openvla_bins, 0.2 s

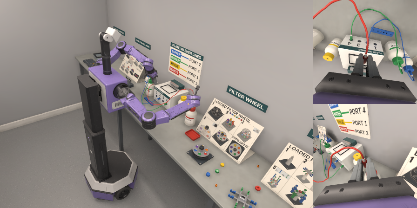R 278 -57 1580, 14 -19 97, 99 13 -11, 14. L -12 -186 1790, 26 66 70, -57 -48 66, 14. Base. Camera 1108, 5 -83 -56

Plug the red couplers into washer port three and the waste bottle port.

114 140 141 128 128 128 1 129 153 141 128 128 128 1 128 128 128
